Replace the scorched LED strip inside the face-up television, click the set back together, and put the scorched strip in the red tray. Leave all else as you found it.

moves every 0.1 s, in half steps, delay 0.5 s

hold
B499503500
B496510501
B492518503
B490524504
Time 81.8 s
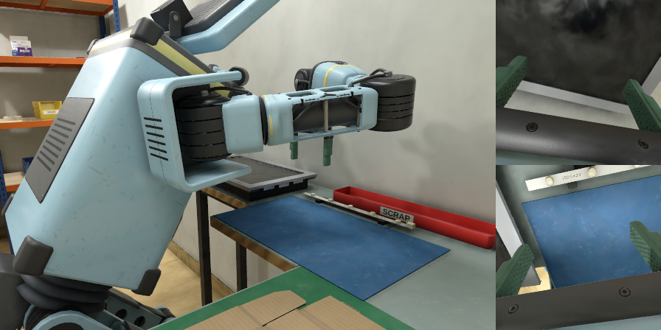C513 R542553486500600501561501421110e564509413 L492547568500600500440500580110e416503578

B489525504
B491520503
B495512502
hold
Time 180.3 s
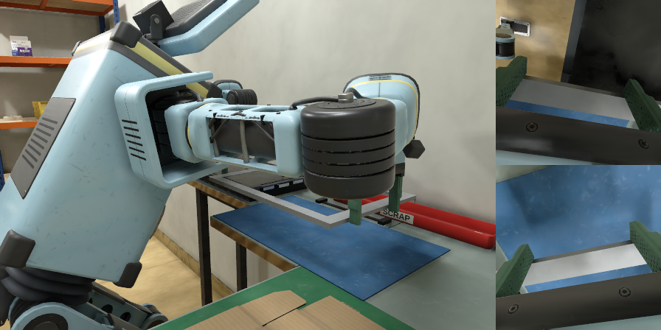C513 R560564411502600496417499444110e526518341 L493566510497600503583500555110e448507566

R448496621 L477496579
R447500620 L478498578
R447498620 L478494578
R447498620 L478494578e429504514
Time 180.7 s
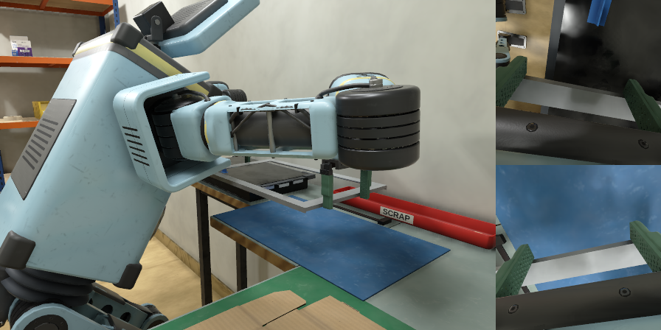C513 R552564432501600496417499444110e539514355 L485566531497600503583501555110e430508578

R448496621510498504500 L478494578e435500508
R447496623 L477494579e441506505
R447494623 L478496578e449508503
R447498620 L478498578e453506501
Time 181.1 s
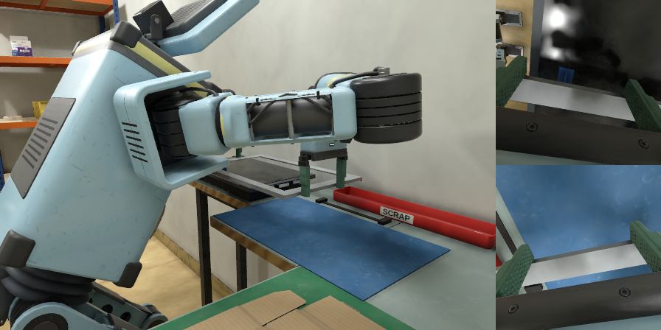C513 R544564454501600496417499444110e550510376 L477566552497600503583501556110e411510584

R447496620508498503500 L480494579494500494500e462500498
R447498617 L480496576
R451502607 L483504565
R457514590 L488516548
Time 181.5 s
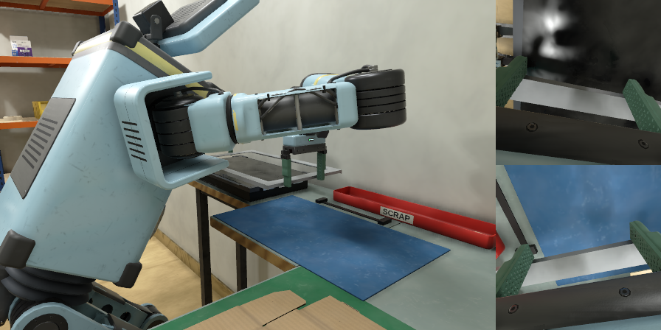C513 R536564475501600496417499444110e554508399 L469566574498600503583500556110e396511586

R469526562 L501526521
R477534537 L511532494
R481520524 L516522482
R483504520
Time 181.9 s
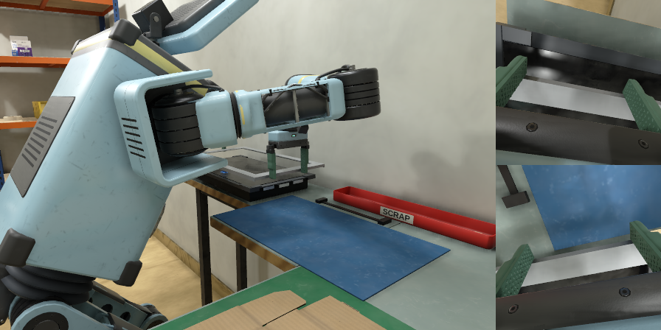C513 R528565496502600496417499444110e552506422 L462566595498600503583500556110e386512586

hold
L517498477
hold
R484498521 L517502480
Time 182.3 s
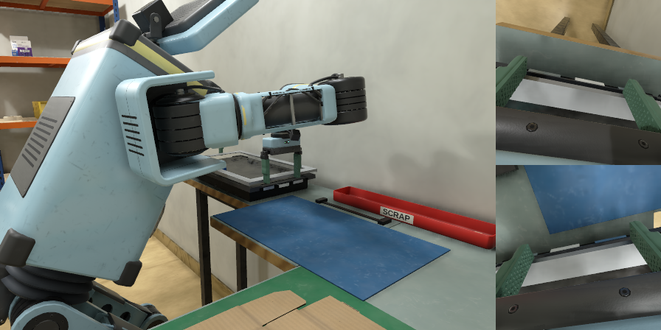C513 R525571504501600496418499443110e549509433 L459572602498600503583500556110e384515586

R483502523 L517506480
R483510523 L517512480
R483514520 L517514477
L517510477
R483504520
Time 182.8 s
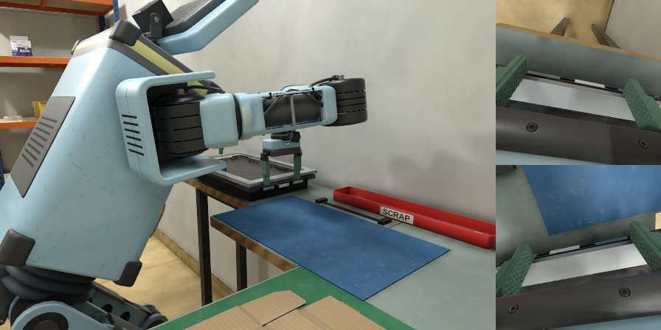C513 R525572504501600496417499444110e550510433 L459572602498600503583500556110e384515586

hold
R483498520
hold
R481502521 L519506476
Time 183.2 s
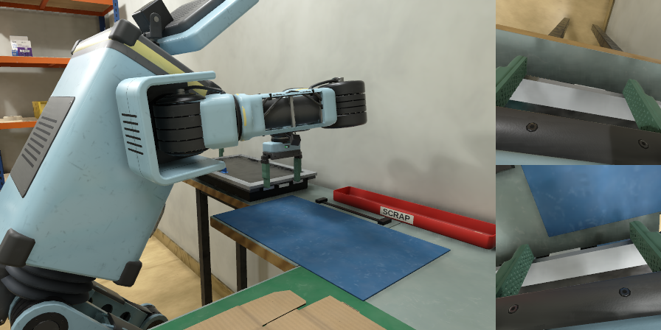C513 R525574504501600497418499443110e550511433 L459575602498600503583500556110e384516586

R480508523 L520512475
R480512525 L521516473
R479516527 L521520470
R477516528
L523518469
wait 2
